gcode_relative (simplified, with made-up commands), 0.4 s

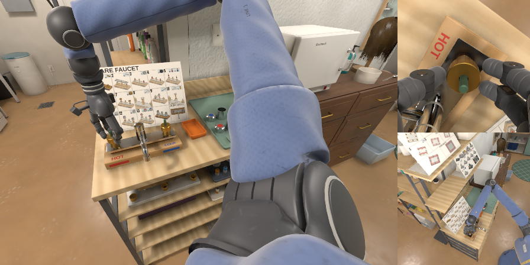R 660 -325 110, 0 0 -100, 100 -8 0, 42, tips 0 -33 176, 15 32 178, -15 31 178. Base. Head -56 37. Camera 104 -79 521, 44 -66 -61, -83 -56 0

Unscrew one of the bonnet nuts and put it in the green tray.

G91 G1 X-0.7 Y0.4 Z0.4 A0.0 B0.2 C2.2 S29.8
M100 (thumb) 0.0 3.2 0.0
M100 (index) 0.0 -4.0 0.0
M100 (middle) 0.0 -5.2 0.0
